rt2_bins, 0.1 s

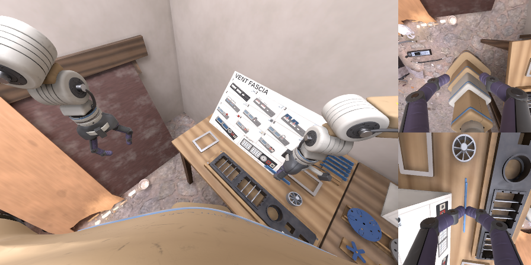R 283 -286 103, 0 -1 -100, -75 67 -1, 0, tips 0 -6 145, 0 8 145. L 293 297 210, 0 0 -100, 67 -74 0, 50, tips 0 34 146, 0 -33 147. Base. Camera 90 5 608, 58 5 -81, 8 -100 0

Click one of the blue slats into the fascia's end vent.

0 130 148 127 128 128 128 255 128 128 128 128 128 128 128 128 128 128 128 128 154 128 128 128 128 128 128 128 128 128
